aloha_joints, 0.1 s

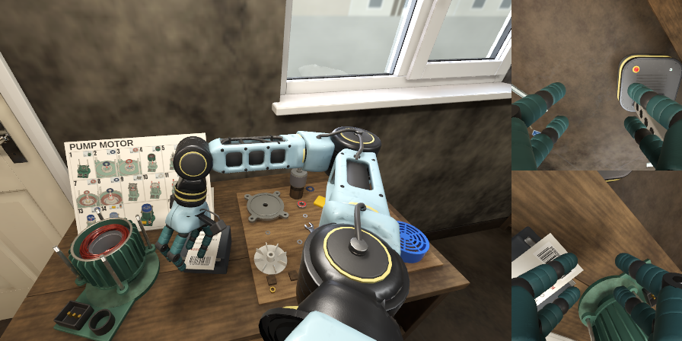R joints 89 88 -85 129 103 -81 -42, 365 -266 157, 4 28 -96, 12 95 29, 34, tips 19 -25 131, 19 25 131, -19 25 131, -19 -25 131. L joints 126 102 -99 128 -79 115 -60, 303 400 241, 0 0 -100, 0 -100 0, 56, tips 19 36 131, 19 -36 131, -19 -37 131, -19 36 131. Torso joints 620. Base. Head -62 34. Camera 94 -77 578, 39 -73 -57, -88 -47 0
[2.202, 1.778, -1.727, 2.235, -1.370, 2.005, -1.056, 0.50, 0.019, 0.036, 0.131, 0.019, -0.036, 0.131, -0.019, -0.037, 0.131, -0.019, 0.036, 0.131, 1.560, 1.532, -1.487, 2.256, 1.806, -1.405, -0.730, 0.30, 0.019, -0.025, 0.131, 0.019, 0.025, 0.131, -0.019, 0.025, 0.131, -0.019, -0.025, 0.131, 0.620, 0.000, 0.000, 0.000, -1.076, 0.602]

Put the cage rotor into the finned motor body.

[2.202, 1.777, -1.727, 2.236, -1.371, 2.005, -1.055, 0.50, 0.019, 0.036, 0.131, 0.019, -0.037, 0.131, -0.019, -0.037, 0.131, -0.019, 0.036, 0.131, 1.562, 1.692, -1.449, 2.192, 1.817, -1.511, -0.877, 0.31, 0.019, -0.025, 0.131, 0.019, 0.025, 0.131, -0.019, 0.025, 0.131, -0.019, -0.025, 0.131, 0.620, 0.000, 0.000, 0.000, -1.076, 0.602]
